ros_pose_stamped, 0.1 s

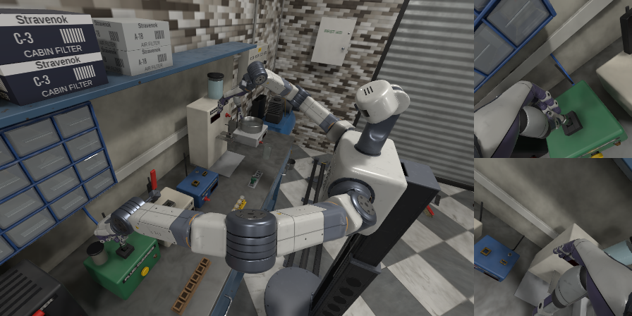R 611 -129 441, 0 0 -100, 100 0 0, 96, tips 15 -12 123, 21 106 124, 4 106 125, -13 107 122, -28 104 102. L 695 483 213, 5 0 -100, -100 0 -5, 2, tips 14 -39 124, 23 -58 125, 6 -55 125, -10 -43 56, -22 -42 51. Camera 218 728 848, 30 -76 -57, -91 -41 7
right_pose: {position: {x: 0.6111, y: -0.1293, z: 0.4407}, orientation: {x: -0.707, y: -0.707, z: 0.000, w: 0.000}}
right_gripper: {position: 0.0960}
right_thumb: {thumb_x: 0.0149, thumb_y: -0.0120, thumb_z: 0.1231}
right_index: {index_x: 0.0211, index_y: 0.1056, index_z: 0.1242}
right_middle: {middle_x: 0.0039, middle_y: 0.1063, middle_z: 0.1253}
right_ring: {ring_x: -0.0126, ring_y: 0.1067, ring_z: 0.1216}
right_little: {little_x: -0.0281, little_y: 0.1043, little_z: 0.1022}
left_pose: {position: {x: 0.6949, y: 0.4831, z: 0.2130}, orientation: {x: -0.706, y: 0.707, z: -0.015, w: 0.018}}
left_gripper: {position: 0.0018}
left_thumb: {thumb_x: 0.0142, thumb_y: -0.0394, thumb_z: 0.1244}
left_index: {index_x: 0.0234, index_y: -0.0577, index_z: 0.1251}
left_middle: {middle_x: 0.0057, middle_y: -0.0546, middle_z: 0.1253}
left_ring: {ring_x: -0.0099, ring_y: -0.0430, ring_z: 0.0558}
left_little: {little_x: -0.0220, little_y: -0.0422, little_z: 0.0508}

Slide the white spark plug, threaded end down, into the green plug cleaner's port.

right_pose: {position: {x: 0.6110, y: -0.1293, z: 0.4407}, orientation: {x: -0.707, y: -0.707, z: 0.000, w: 0.000}}
left_pose: {position: {x: 0.6950, y: 0.4831, z: 0.2107}, orientation: {x: -0.706, y: 0.707, z: -0.015, w: 0.018}}
left_gripper: {position: 0.0000}
left_thumb: {thumb_x: 0.0152, thumb_y: -0.0469, thumb_z: 0.1222}
left_index: {index_x: 0.0221, index_y: -0.0513, index_z: 0.1233}
left_middle: {middle_x: 0.0057, middle_y: -0.0519, middle_z: 0.1241}
left_ring: {ring_x: -0.0100, ring_y: -0.0433, ring_z: 0.0556}
left_little: {little_x: -0.0217, little_y: -0.0422, little_z: 0.0507}
